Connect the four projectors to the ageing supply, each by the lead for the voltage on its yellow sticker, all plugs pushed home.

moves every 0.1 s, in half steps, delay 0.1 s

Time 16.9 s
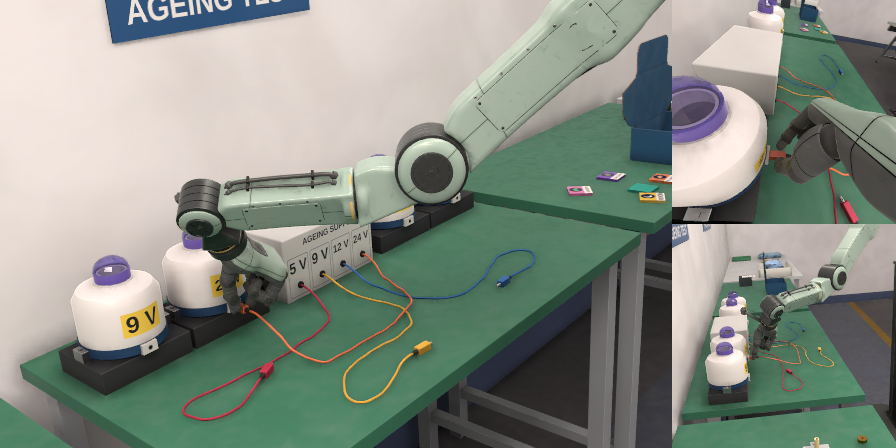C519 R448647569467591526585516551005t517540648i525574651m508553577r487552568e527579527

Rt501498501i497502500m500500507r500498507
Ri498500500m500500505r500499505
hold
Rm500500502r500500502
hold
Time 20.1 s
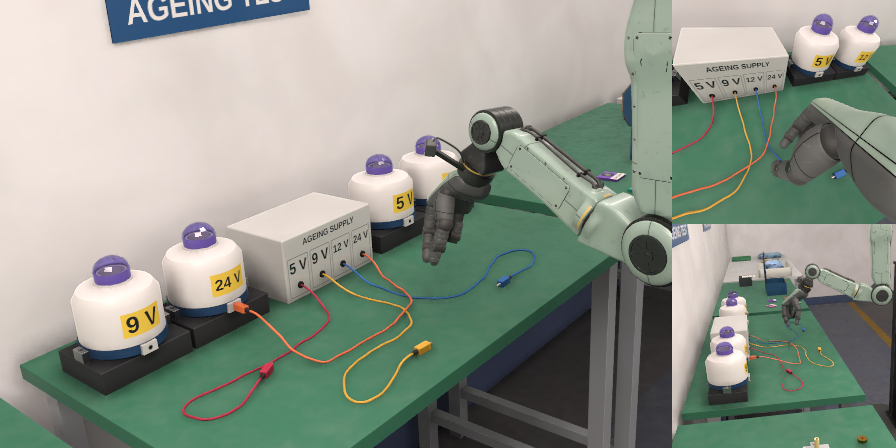C519 R533639591467589469483527595013t519534649i521579650m507553589r487548579e607611514

R559510524503476511500
R559510524503476511500
R559510527504476513500
R560512526504476513500
R564514527504474513500
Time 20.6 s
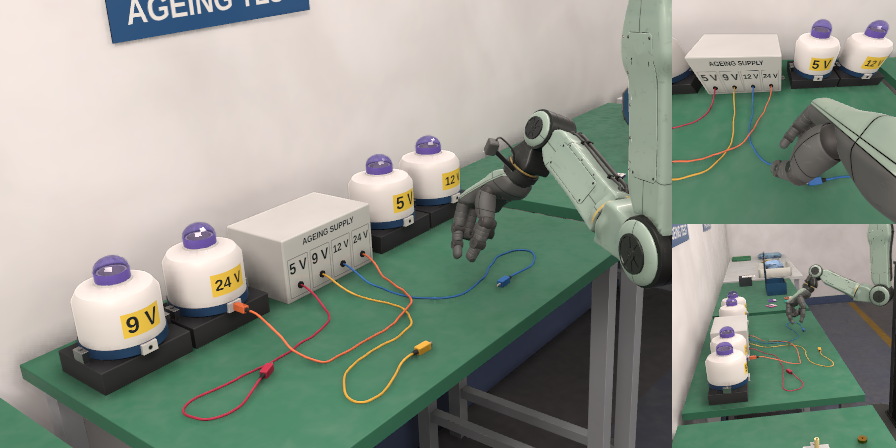C519 R551642598463585463457520588013t519534649i521579650m507553589r487548579e603611512

R570516530505472514500
R571518532507470516500
R571518532507470516500
R566518529507472516500
R556516524507476513500
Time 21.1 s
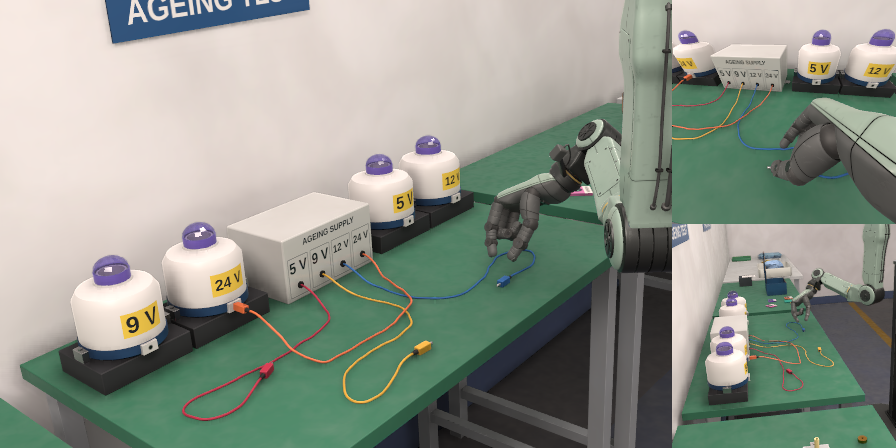C519 R569646606461582458434507575013t519534649i521579650m507553589r487548579e602612524

R541514517505482509500
R528510509504486504500
R517508506
R510506504
R506504503
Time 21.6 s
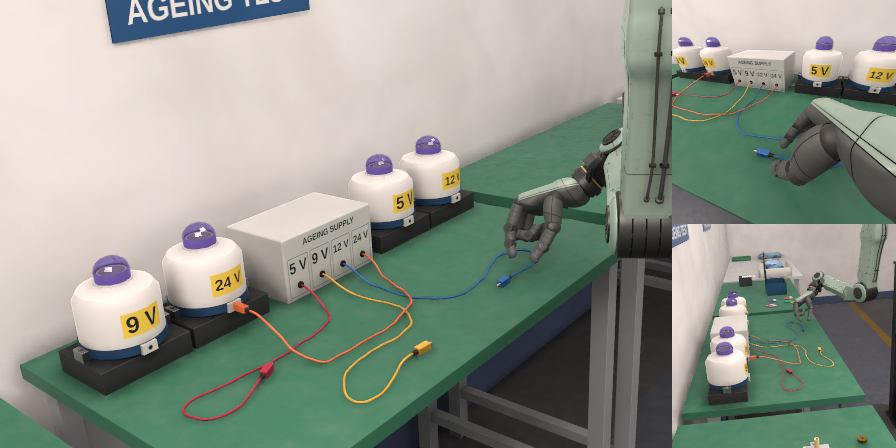C519 R578650609461581456425500566013t519534649i521579650m507553589r487548579e605611534

R504502502
R503502500500498500500
R500500500
hold
hold
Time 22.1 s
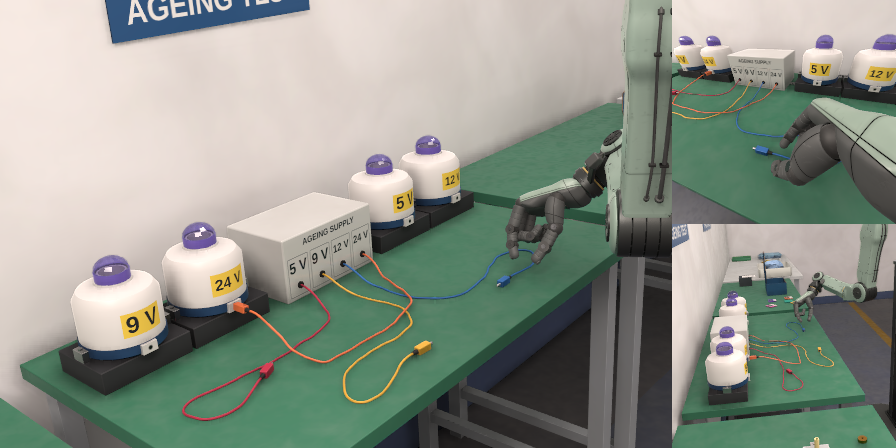C519 R579650609462581455424500565013t519534649i521579650m507553589r487548579e605611535

R485504493
R468508486
R458516482
R457522481
R469526488
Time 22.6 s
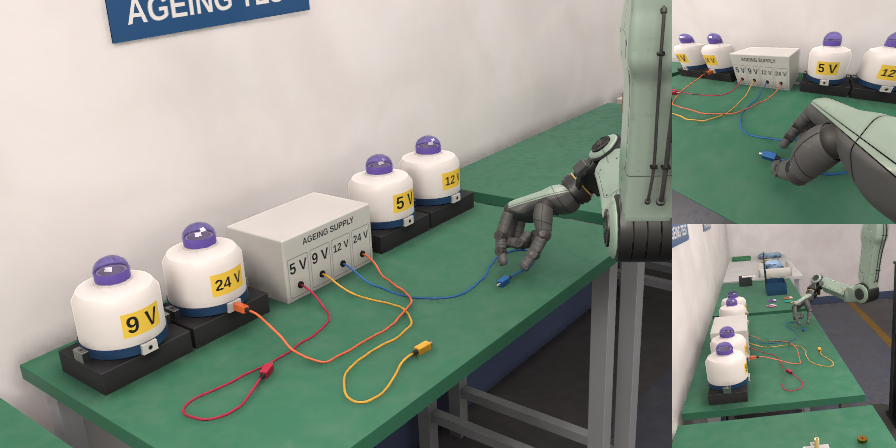C519 R571653606462581455424500565013t519534649i521579650m507553589r487548579e604611532

R483526494
R493520498
R499514499
R500508500
hold
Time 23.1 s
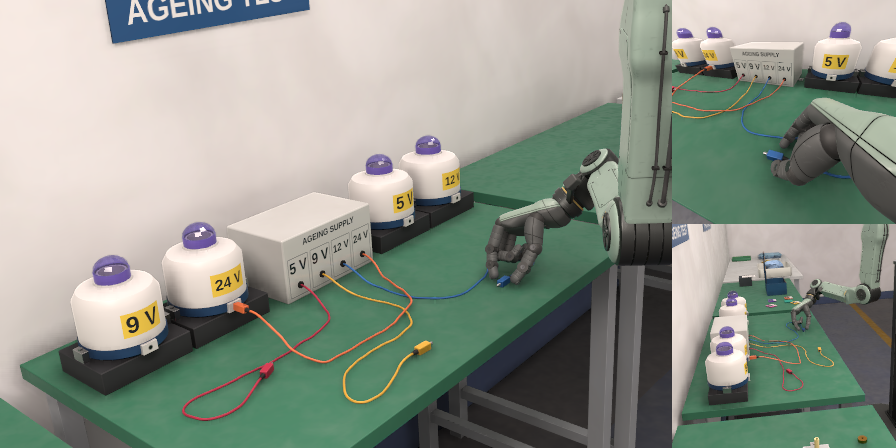C519 R568658605462581455424500565013t520534649i521579650m507553589r487548579e603611529

hold
R499502499t499502500i500497500
Rt499505500i500494500
Ri500494500
Rt499505500i501493500
Rt499505500i501493500
